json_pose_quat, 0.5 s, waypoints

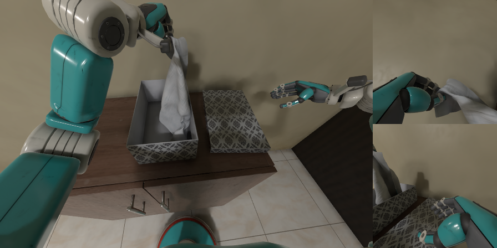R 365 -286 166, 5 82 -57, 100 0 9, 36, tips 10 8 82, 14 53 83, 3 54 83, -8 54 80, -18 55 72. L 450 -7 290, 57 -33 -75, -65 38 -66, 0, tips 11 -26 83, 13 -38 82, 2 -33 85, -8 -28 80, -18 -30 72. Head -6 50. Camera 128 -11 377, 64 -7 -76, -11 -99 0
{"right": {"position": [0.365, -0.286, 0.166], "rotation": [0.297, -0.614, -0.640, -0.354], "gripper": 0.036, "thumb": [0.010, 0.008, 0.082], "index": [0.014, 0.053, 0.083], "middle": [0.003, 0.054, 0.083], "ring": [-0.008, 0.054, 0.080], "little": [-0.018, 0.055, 0.072]}, "left": {"position": [0.450, -0.007, 0.290], "rotation": [0.175, -0.468, 0.811, -0.304], "gripper": 0.000, "thumb": [0.011, -0.026, 0.083], "index": [0.013, -0.038, 0.082], "middle": [0.002, -0.033, 0.085], "ring": [-0.008, -0.028, 0.080], "little": [-0.018, -0.030, 0.072]}, "head": [-0.110, 0.866]}

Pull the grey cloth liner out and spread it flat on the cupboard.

{"right": {"position": [0.365, -0.286, 0.165], "gripper": 0.035, "index": [0.014, 0.054, 0.083], "little": [-0.018, 0.056, 0.072]}, "left": {"position": [0.406, -0.082, 0.331], "rotation": [0.165, -0.340, 0.823, -0.424], "thumb": [0.012, -0.045, 0.075], "index": [0.014, -0.031, 0.079], "middle": [0.003, -0.024, 0.080], "little": [-0.018, -0.030, 0.073]}}
